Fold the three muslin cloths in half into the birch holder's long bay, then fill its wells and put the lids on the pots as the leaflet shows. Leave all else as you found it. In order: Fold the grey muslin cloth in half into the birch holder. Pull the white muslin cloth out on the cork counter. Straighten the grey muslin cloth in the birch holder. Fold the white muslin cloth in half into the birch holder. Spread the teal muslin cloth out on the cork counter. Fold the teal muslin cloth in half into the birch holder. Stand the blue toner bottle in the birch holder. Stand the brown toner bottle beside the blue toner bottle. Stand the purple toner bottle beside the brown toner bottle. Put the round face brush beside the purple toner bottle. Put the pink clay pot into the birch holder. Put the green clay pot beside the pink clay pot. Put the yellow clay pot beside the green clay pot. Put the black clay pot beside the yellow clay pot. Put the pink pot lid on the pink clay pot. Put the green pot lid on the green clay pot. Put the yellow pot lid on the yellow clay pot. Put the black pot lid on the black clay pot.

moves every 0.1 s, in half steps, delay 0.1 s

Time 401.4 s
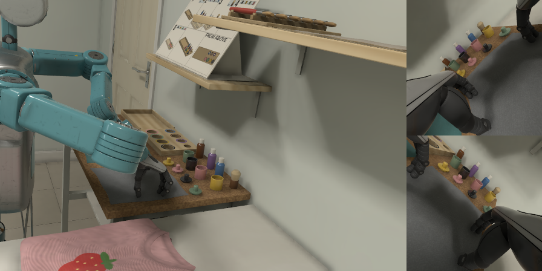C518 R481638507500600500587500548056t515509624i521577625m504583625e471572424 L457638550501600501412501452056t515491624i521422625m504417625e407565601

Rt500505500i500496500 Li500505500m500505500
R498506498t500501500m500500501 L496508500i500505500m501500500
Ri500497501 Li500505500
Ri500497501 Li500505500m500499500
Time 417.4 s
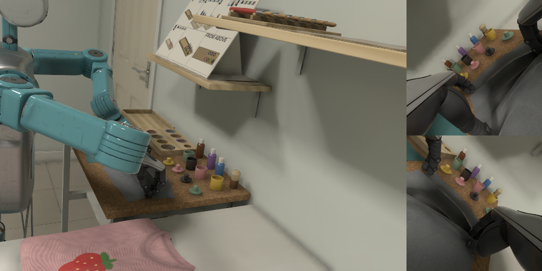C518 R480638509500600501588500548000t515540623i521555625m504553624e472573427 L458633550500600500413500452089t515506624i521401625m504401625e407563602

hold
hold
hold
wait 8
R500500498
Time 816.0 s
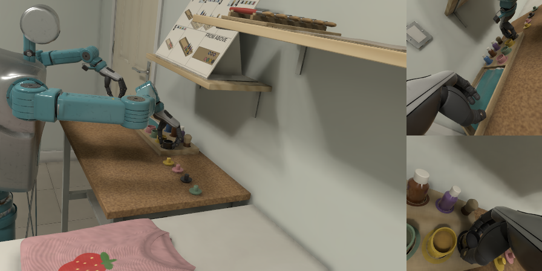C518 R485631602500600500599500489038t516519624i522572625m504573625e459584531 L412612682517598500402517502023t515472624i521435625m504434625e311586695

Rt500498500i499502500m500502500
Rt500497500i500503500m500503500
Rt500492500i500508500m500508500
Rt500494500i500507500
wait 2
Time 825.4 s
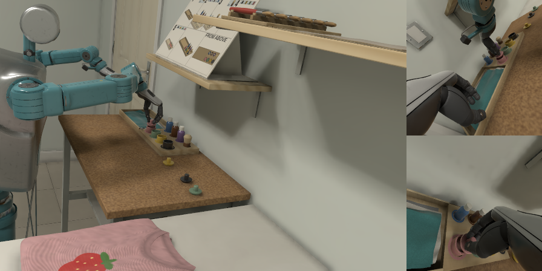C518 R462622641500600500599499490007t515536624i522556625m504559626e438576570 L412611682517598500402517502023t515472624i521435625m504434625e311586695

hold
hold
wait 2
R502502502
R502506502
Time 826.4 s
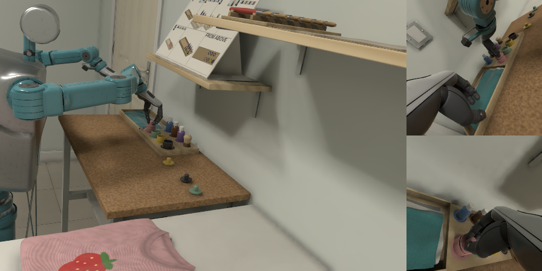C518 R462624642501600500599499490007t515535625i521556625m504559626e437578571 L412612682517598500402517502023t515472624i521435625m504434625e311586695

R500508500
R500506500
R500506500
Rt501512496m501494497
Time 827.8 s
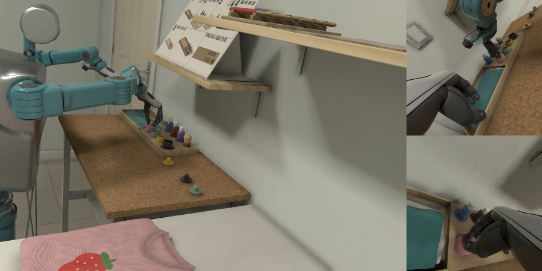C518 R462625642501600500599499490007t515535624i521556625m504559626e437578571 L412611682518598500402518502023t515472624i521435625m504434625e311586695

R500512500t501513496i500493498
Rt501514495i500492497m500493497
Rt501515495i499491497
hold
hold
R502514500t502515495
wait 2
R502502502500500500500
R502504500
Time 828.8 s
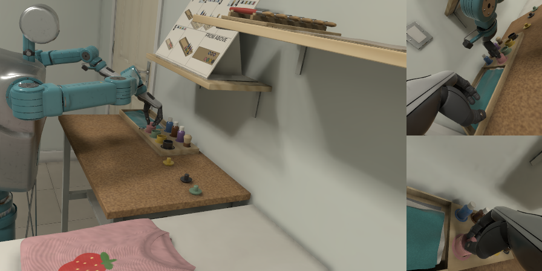C518 R462625642501600501600499490007t515536624i521556625m504558625e437578571 L412611682518598500402518502023t515472624i521435625m504434625e311586695

R500506498
Rt501514496i499492497
R500504498t501515495m501493497
Ri499491496
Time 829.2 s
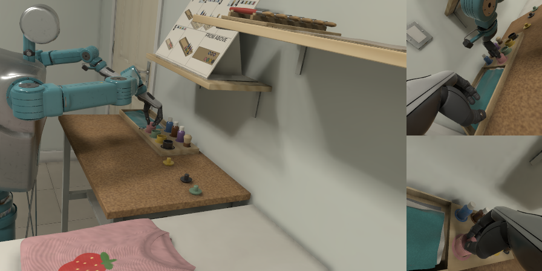C518 R462625642501600501599499490007t515536624i521556625m504558625e438578570 L412611682518598500402518502023t515472624i521435625m504434625e311586695

R500504500
hold
R500504500498500500500
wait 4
R500502500
R500500500
R500498500
R500496500t501513496i500493498
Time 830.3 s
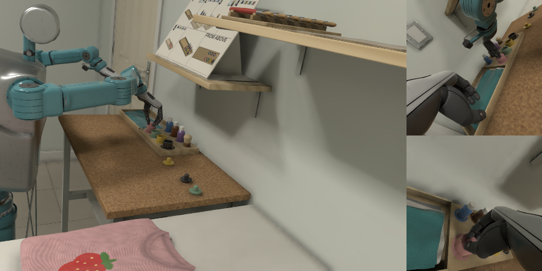C518 R462625642501600500599499490007t515536624i521556625m504558625e437578571 L412612682517598500402517502023t515472624i521435625m504434625e311586695

R500494500t500510497i500494498m501494498
hold
R500498500t500511497i499494498
hold
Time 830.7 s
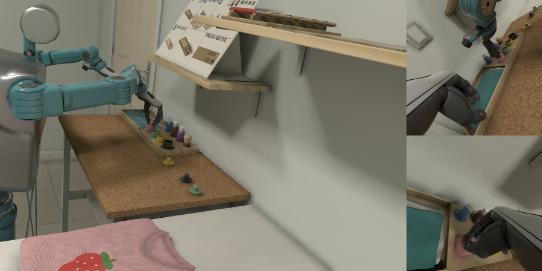C518 R462624642501600500599499490007t515535624i522556625m505559626e437578571 L412611682517598500402517502023t515472624i521435625m504434625e311586695

hold
hold
R500494500t501517494i499491496m500492496
R500490500t502520493i499489496m500491496
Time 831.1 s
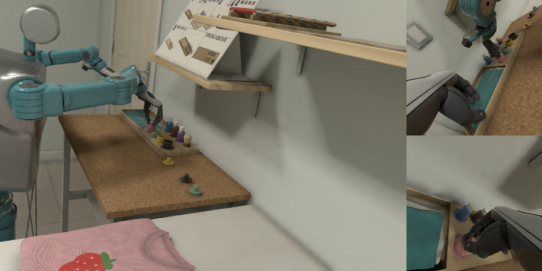C518 R462624642501600500599499490007t515535624i521556625m505559626e437578571 L412612682517598500402517502023t515472624i521435625m504434625e311586695

hold
Ri499489496
R500504500t502519492
R500508500
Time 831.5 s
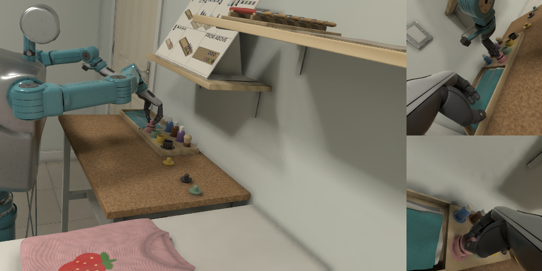C518 R462623642501600500599499490006t515536624i521556625m504559626e437577571 L412612682517598500402517502023t515472624i521435625m504434625e311586695

R500508500
R500508500
R500506500
R500506500
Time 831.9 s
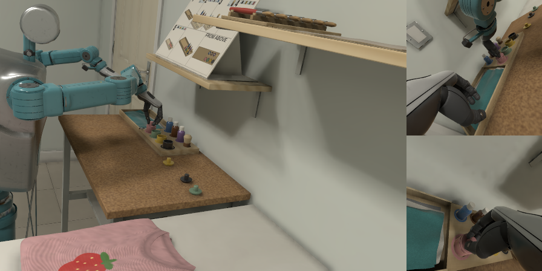C518 R462625642501600500599499490006t515536624i521556625m504559626e437578571 L412612682517598500402517502023t515472624i521435625m504434625e311586695

hold
hold
hold
R500504500
R500510500
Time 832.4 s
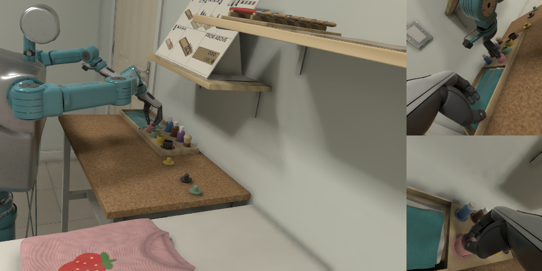C518 R462625642501600500599499490006t515536624i521556625m504559626e437579571 L412612682517598500402517502023t515472624i521435625m504434625e311586695

R500514500t501520493i499488495m501490496
R500520500t502523491i499486494m501489495
R500524500t502526489i499485493
R500528500t503527488i499483492
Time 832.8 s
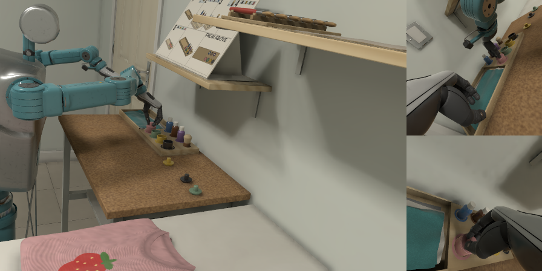C518 R462625642501600500599499490006t515536624i521555625m505558625e437579571 L412611682518598500402518502023t515472624i521435625m504434625e311586695

hold
R502530500i497486493
hold
hold
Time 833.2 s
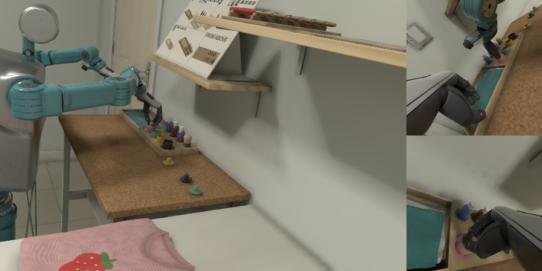C518 R462626642501600501600499490002t514538623i522548622m504560625e437579571 L411611682518598500402518502023t515472624i521435625m504434625e311586695

hold
hold
R504530496
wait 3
R504510498t503513496i500495498m500494498
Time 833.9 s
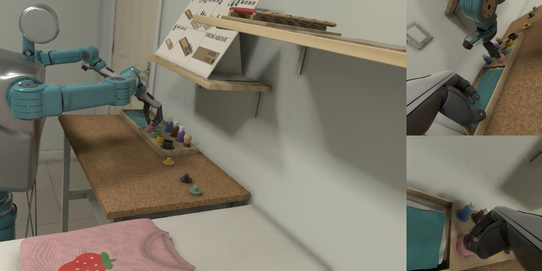C518 R462626642501600501599499490002t513538623i520549622m504561625e437579571 L411611682518598500402518502023t515472624i521435625m504434625e311586695

R504514496t500501500i500500501m500499500
R502512494t500499500i500501500m500501500
R502508494t500499500i500502500m501502500
R502504496t500498500i500503500m500502500
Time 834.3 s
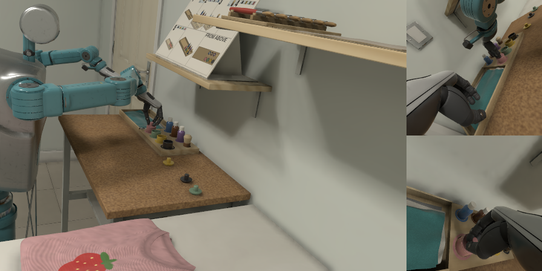C518 R462625642501600501599499490004t513537623i521549623m503562625e437579571 L412611682518598500402518502023t515472624i521435625m504434625e311586695

R502500498t500497500i500504500m500502500
Rt501490501i500514502m500507500
Rt502488501i500519503m501508500
Rt503489501i500519502m501505500
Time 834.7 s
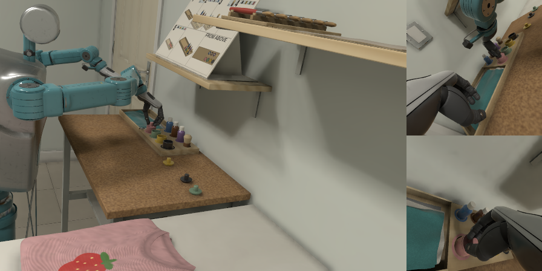C518 R462625642501600500599499490016t513531624i521558623m504567625e437579571 L412611682518598500402518502023t515472624i521435625m504434625e311586695

Rt502497500i500507501m500499500
Rt501501500i500500501
hold
hold
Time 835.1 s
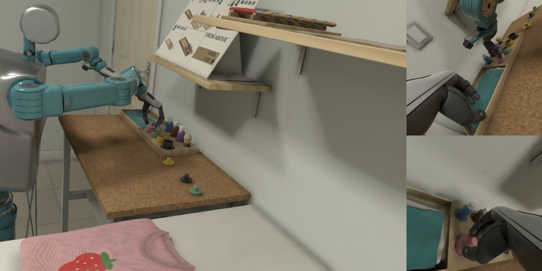C518 R462625642501600500599499490028t515526624i521569626m504568625e437579571 L412611682518598500402518502023t515472624i521435625m504434625e311586695

hold
R502498498t500502500i500496499m500498500
R504498496t500504500i500493499m500496500
R504498496
Rt500503500m500496500
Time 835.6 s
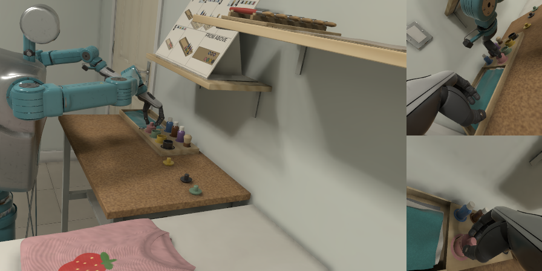C518 R462625641501600500599499490021t515529624i521563625m504565625e438579570 L412611682518598500402518502023t515472624i521435625m504434625e311586695

Rt500503500i500497500m500496500
Rt500503500i500497500m500496500
Rt500503500i501497500m500496500
Rt500503500i501496500m500496500
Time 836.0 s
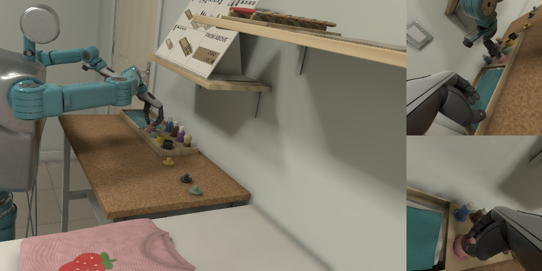C518 R463625641501600500599499490013t516532624i521559625m504561625e438579570 L412611682517598500402517502023t515472624i521435625m504434625e311586695

Rt499504500m500496500
Rt499499500i500496500m501500500
Rt500502500i499500500m500499500
Rt501507498i499497499m500498499
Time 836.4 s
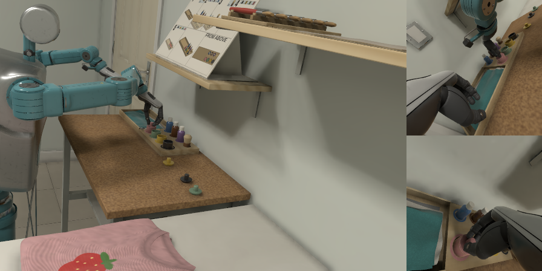C518 R462625641501600500599499490010t515532625i522556625m504559625e438579570 L412611682517598500402517502023t515472624i521435625m504434625e311586695

Rt501512496i499495497m500496498
Rt501509497i500496498
Ri500495498
Rt500508498m500496499
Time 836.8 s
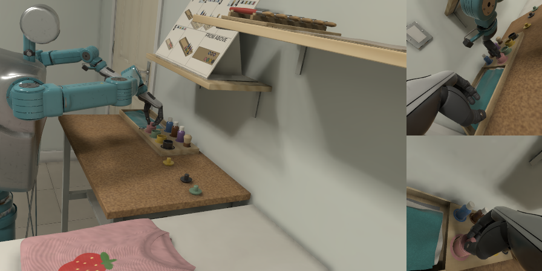C518 R462625641501600500599499490008t516535624i521556625m504558625e438579570 L412612682517598500402517502023t515472624i521435625m504434625e311586695

R498498502
R498496502
R498494502
R500494502
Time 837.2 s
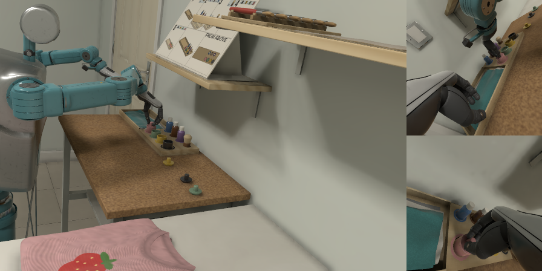C518 R462625641501600500599499490007t516535624i521556625m504558626e438579570 L412612682517598500402517502023t515472624i521435625m504434625e311586695

hold
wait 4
R500502500
R500506500
R500508500
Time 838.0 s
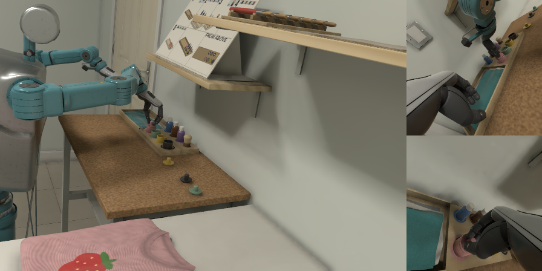C518 R462624642501600500599499490007t516535624i521556625m503558626e437578571 L412612682517598500402517502023t515472624i521435625m504434625e311586695

R500508500
R500506500
R500508500
Rt500509497m501495498
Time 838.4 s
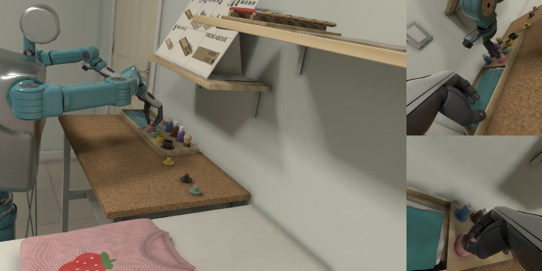C518 R462625642501600500599499490007t516535624i521556625m504558625e437579571 L412611682518598500402518502023t515472624i521435625m504434625e311586695

R500508500t500511497i499494499
Rt500512496i499494498m501494497
R500500500
hold
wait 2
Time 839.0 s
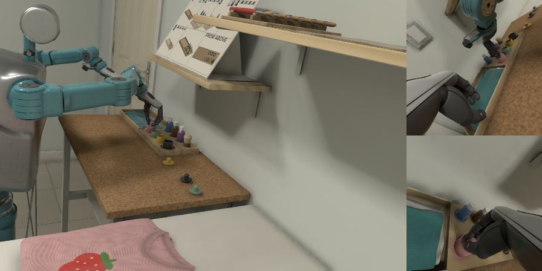C518 R462625642501600500599499490006t516535624i521555625m504558625e437579571 L412612682517598500402517502023t515472624i521435625m504434625e311586695

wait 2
Rt500510497i500495498m500495498
Rt500504499i500498499m500498499
Rt500499500i500501500m500501500
Rt500499500
Rt500498500i500502500m500502500
Rt500498500i500502500m500502500
Rt500496500i500506500m500505500
Rt500491500i500511500m500509500
hold
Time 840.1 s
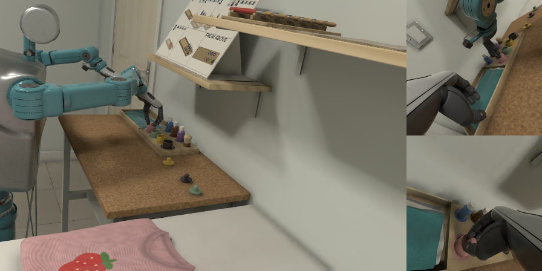C518 R462625642501600500599499490016t516531624i521560625m504563625e437579571 L412612682517598500402517502023t515472624i521435625m504434625e311586695

Rt500495500i500507501
hold
hold
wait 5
R498490500
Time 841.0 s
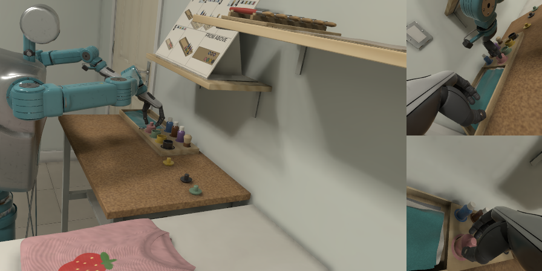C518 R462625642501600500599499490030t516524624i521569626m504569625e437579571 L412612682517598500402517502023t515472624i521435625m504434625e311586695

R500478498500500502500
R505472486
R514474467500502502500
R522484446e542476449
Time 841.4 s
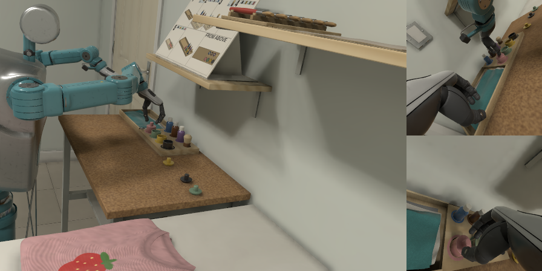C518 R463621640500600500599500490030t516524624i521569626m504569625e438577570 L412612682518598500402518502023t515472624i521435625m504434625e311586695

R531496427e553476430
R534502415
R534504413
R534502415
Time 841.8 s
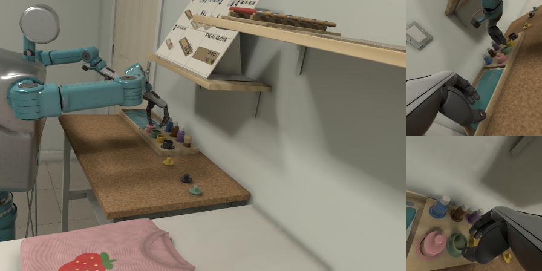C518 R469620624500600501599500489030t516524624i521569626m504569625e449574556 L412612682518598500402518502023t515472624i521435625m504434625e311586695

R534502415
R534502415e530498416
R534504415e524496416
R534504415
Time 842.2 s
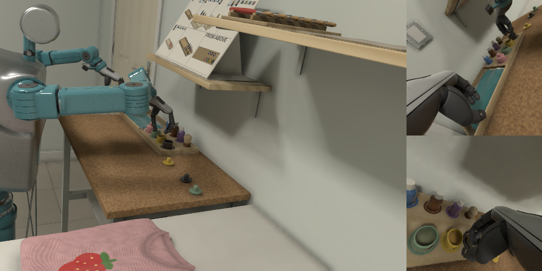C518 R476620606500600501599500489030t516524624i521569626m504569625e457574538 L412612682518598500402518502023t515472624i521435625m504434625e311586695

R534504417
R536506417
R538508417
R538510417e498504418
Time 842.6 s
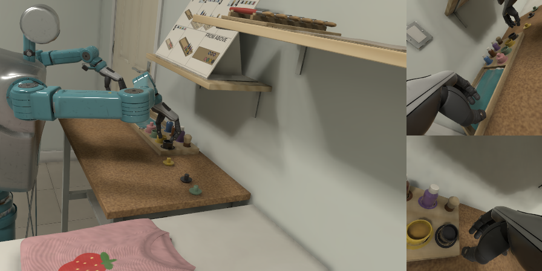C518 R484621589499600501599501489030t516524624i521569626m504569625e460575520 L412612682518598500402518502023t515472624i521435625m504434625e311586695

R538510419e494504420
R538508419e490506425
R538510417e486508423
R538508417e480510423
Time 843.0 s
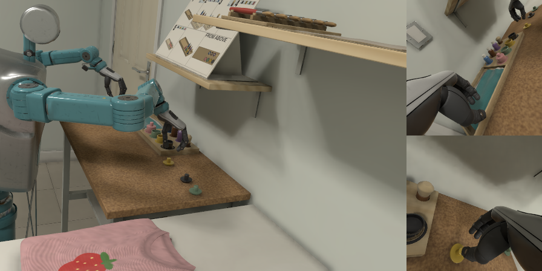C518 R492624571499600500599501489030t516524624i521569626m504569625e459577503 L412612682518598500402518502023t515472624i521435625m504434625e311586695

R538508417e479516429
R538508419e477514436
R538512419e473510436
R538508419
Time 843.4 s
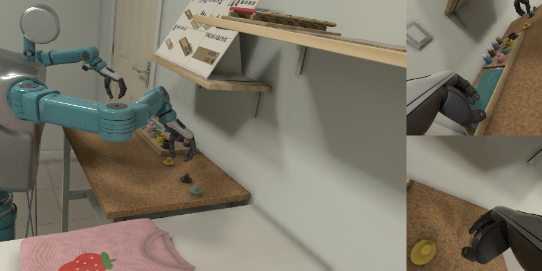C518 R501626552499600500599501489030t516524624i521569626m504569625e454580484 L412612682517598500402517502023t515472624i521435625m504434625e311586695

R538508417
R538510417
R538510419
R533508427
